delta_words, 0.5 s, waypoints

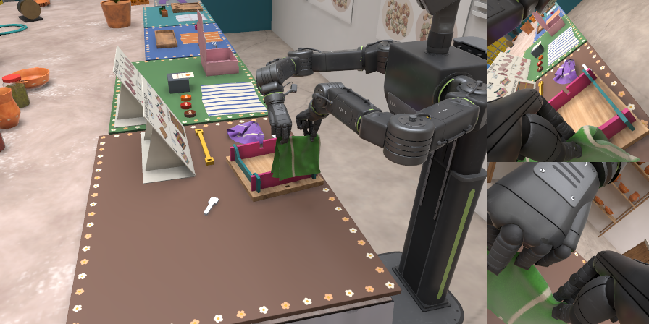R 111 617 1132, 1 100 -1, 26 -1 -97, 0, tips 13 28 105, 21 38 104, 6 40 105, -9 36 47, -18 35 43. L 198 617 1161, 0 100 0, 43 0 -90, 0, tips 11 -28 105, 15 -40 104, 5 -40 105, -8 -36 47, -18 -35 42. Base. Camera 851, -1 52 85, 100 2 0

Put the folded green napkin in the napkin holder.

R right 3 up 1 near 6 tipaway 0t502527489i494490495m498489493r500499500l500500500 L right 3 up 1 near 6 tipaway 0t505473489i502510496m500509495r500501501l500500500 B503488500
